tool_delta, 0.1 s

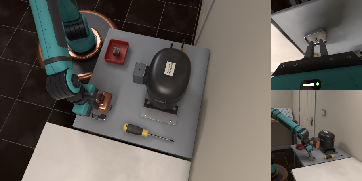R -170 832 247, 33 94 -9, 26 0 97, 19. Camera 864, -2 93 37, 100 3 0

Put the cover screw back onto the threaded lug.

R502501506500500500500
